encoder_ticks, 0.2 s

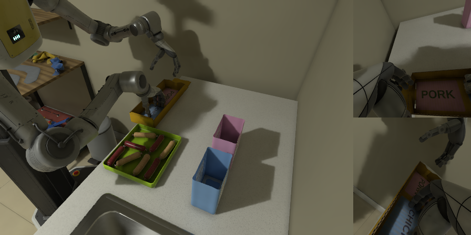R joints 30 26 -60 108 29 -60 11, 520 15 19, 5 -1 -100, 49 87 2, 63, tips 12 10 135, 25 88 136, 7 91 135, -12 91 132. L joints 25 37 -30 113 40 -86 48, 584 200 110, -26 -20 -94, -96 8 25, 100, tips 8 13 131, 25 -104 135, 6 -103 135, -11 -106 131. Torso joints 915. Base. Camera 575 -757 607, 5 77 -64, 100 -8 -1
2385,2348,1367,3277,2378,1367,2177,63,12,10,135,25,88,136,7,91,135,-12,91,132,2335,2465,1705,3336,2502,1067,2594,100,8,13,131,25,-104,135,6,-103,135,-11,-106,131,915,0,0,2048

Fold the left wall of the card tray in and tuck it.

2379,2340,1358,3245,2372,1385,2167,65,13,16,134,26,103,136,7,91,135,-12,92,132,2309,2456,1751,3320,2481,1101,2646,84,9,4,134,25,-96,135,6,-93,135,-11,-96,131,914,0,0,2048
